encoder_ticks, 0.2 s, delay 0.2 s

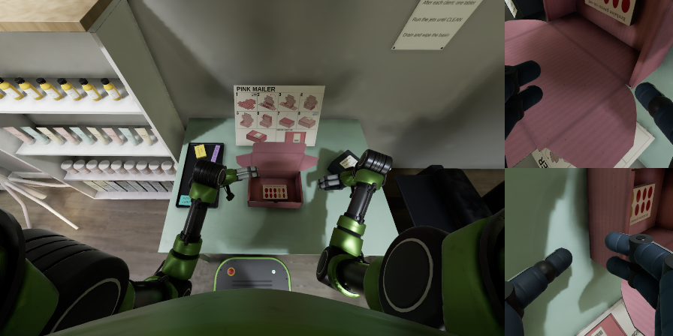R joints 26 2 109 1 -107 -115, 442 -301 107, 6 63 -77, -3 77 63, 28, tips 0 -23 145, 12 22 146, -12 22 146. L joints -18 -9 124 -1 -95 -60, 465 19 163, 38 -69 -61, 8 68 -73, 79, tips 0 49 146, 12 -48 147, -12 -47 147. Torso joints 672. Base. Head 0 60. Camera 99 -1 861, 50 0 -87, 0 -100 0
2343,2067,3286,2062,834,744,28,0,-23,145,12,22,146,-12,22,146,1845,1951,3460,2037,971,1366,79,0,49,146,12,-48,147,-12,-47,147,672,0,0,2048,2049,2731

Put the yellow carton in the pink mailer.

2342,2068,3286,2061,834,744,28,0,-23,145,12,22,147,-12,22,146,1949,1932,3467,2151,928,1797,79,0,49,146,12,-48,146,-12,-48,147,672,0,0,2048,2049,2731
